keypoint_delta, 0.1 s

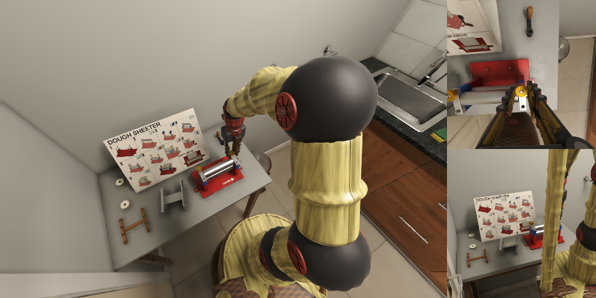R 40 710 472, 0 100 0, 89 0 46, 26. Base. Camera 1733, 0 82 57, 100 0 0

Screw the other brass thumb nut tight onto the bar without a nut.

R500501500489499494511499505 B500500500
